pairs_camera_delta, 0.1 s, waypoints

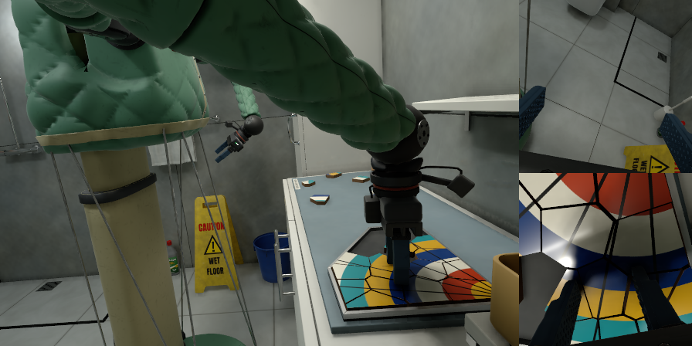R 217 146 486, 11 97 20, -22 22 -95, 50. L -186 -80 1383, -77 62 14, -14 -38 91, 110. Camera 305, -11 -97 -20

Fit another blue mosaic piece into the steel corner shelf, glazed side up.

R: position x=+0 y=+0 z=+0 rotation rx=+0.0 ry=+0.0 rz=-0.1 grip=-4 | L: position x=+0 y=+0 z=+0 rotation rx=+0.0 ry=+0.1 rz=+0.0
